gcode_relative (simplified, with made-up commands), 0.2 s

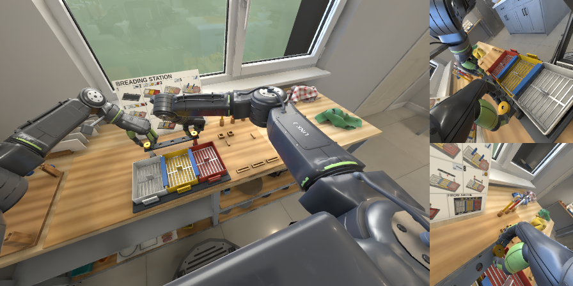R 558 -99 930, 0 1 -100, 48 -88 -1, 24, tips 15 26 125, 24 65 125, 7 66 125, -10 43 56, -22 42 51. L 559 100 932, 0 0 -100, 28 96 0, 24, tips 15 -27 125, 24 -66 126, 6 -67 126, -10 -43 56, -22 -42 51. Base. Camera 98 -27 1378, 62 -23 -75, -35 -94 0

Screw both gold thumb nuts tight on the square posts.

T1 G91 G1 X-0.9 Y0.4 Z0.0 A0.1 B0.2 C22.2 S29.7
T1 M100 (thumb) 0.3 -2.8 0.3
T1 M100 (index) 0.0 2.4 0.2
T1 M100 (middle) -0.5 3.0 0.1
T2 G91 G1 X0.3 Y0.8 Z0.2 A0.5 B-0.2 C22.1 S30.7
T2 M100 (thumb) -0.2 2.5 0.3
T2 M100 (index) 0.2 -3.4 0.3
T2 M100 (middle) 0.0 -3.9 0.4
